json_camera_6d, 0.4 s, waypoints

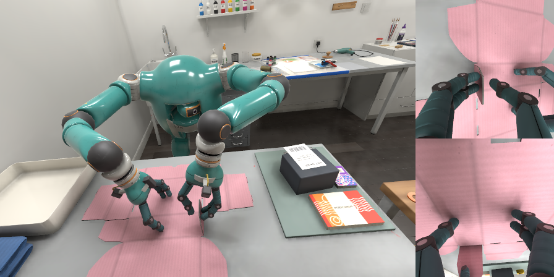R -134 210 556, 42 72 55, -3 -59 81, 92, tips 0 -55 145, 12 54 146, -12 54 146. L -26 189 489, -17 92 36, -99 -16 -6, 17, tips 0 17 145, 12 -17 146, -12 -17 146. Base. Camera 1293, -9 -82 -56
{"right": {"position": [-0.134, 0.210, 0.556], "rotation": [-0.905, 0.361, 0.225, -0.035, -0.590, 0.807], "gripper": 0.092, "thumb": [0.000, -0.055, 0.145], "index": [0.012, 0.054, 0.146], "middle": [-0.012, 0.054, 0.146]}, "left": {"position": [-0.026, 0.189, 0.489], "rotation": [0.000, 0.367, -0.930, -0.986, -0.157, -0.062], "gripper": 0.017, "thumb": [0.000, 0.017, 0.145], "index": [0.012, -0.017, 0.146], "middle": [-0.012, -0.017, 0.146]}, "base": [0.000, 0.000, 0.000]}

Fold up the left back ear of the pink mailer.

{"right": {"position": [-0.133, 0.222, 0.566], "rotation": [-0.908, 0.355, 0.224, -0.036, -0.597, 0.801], "gripper": 0.093, "thumb": [0.000, -0.056, 0.146], "index": [0.012, 0.055, 0.147], "middle": [-0.012, 0.054, 0.146]}, "left": {"position": [-0.020, 0.199, 0.490], "rotation": [0.000, 0.341, -0.940, -0.998, -0.066, -0.024], "gripper": 0.005, "thumb": [0.000, 0.011, 0.145], "index": [0.012, -0.012, 0.146], "middle": [-0.012, -0.010, 0.147]}, "base": [0.000, 0.000, 0.000]}
